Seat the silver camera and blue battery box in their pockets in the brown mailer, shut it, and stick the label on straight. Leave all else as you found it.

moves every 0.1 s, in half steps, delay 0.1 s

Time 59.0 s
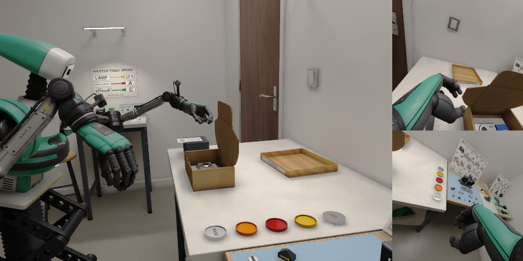C512 R451559401500600500595500467026t515526624i521567626m504567626r488568622l473570610e377566369 L507556561529558424406501465026t515474624i524432626m506433625r490460566l479461559e393561608

R516498512506500498500e500476490 L506494498500498500500
R535494527512498496500e502452482 L512490496
R559490543520496494500e514440482 L518488494500496500500
R577488556528494493500e534450493 L518488494
R587488562534494493500e558486511 L516488494500496500500
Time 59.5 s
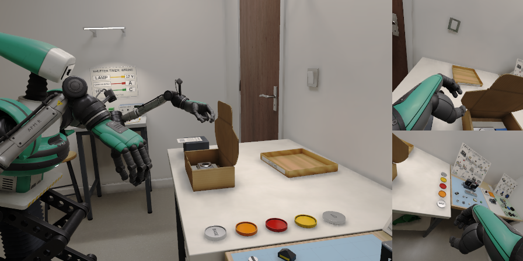C512 R458559406502600508595501469026t515526624i521567626m504567626r488568622l473570610e378558366 L509555560530558424407501464026t515474624i524432626m506433625r490460566l479461559e396562607

R593488566534494491500e579526532 L516490494500496500500
R597486572536492489500 L516486496500496498500
R600488576536492489500 L516490494
R602486576538492489500 L510490496500498500500
R602488578538492489500
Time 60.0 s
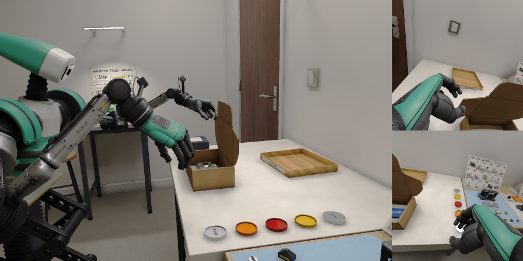C512 R485555427507591540597503477026t515526624i521567626m504567626r488568622l473570610e398562375 L514552559532557425408501461026t515474624i524432626m506433625r490460566l479461559e400561604

R602488576538494489500
R602488578536494489500
R602490578536494489500
R602490576536494489500 L500500500
R595492574536494491500
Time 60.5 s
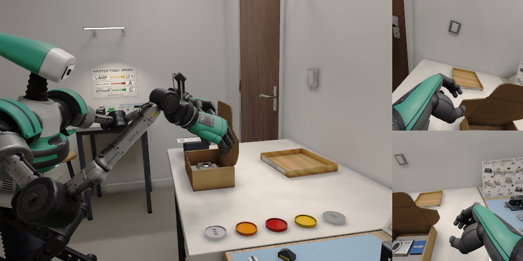C512 R511551448509573568599502485026t515526624i521567626m504567626r488568622l473570610e416567393 L514552559533558425408501461026t515474624i524432626m506433625r490460566l479461559e401561604

R585496570532496491500
R559506559522498492500
R531512547
R513510528504502498500
R504504512
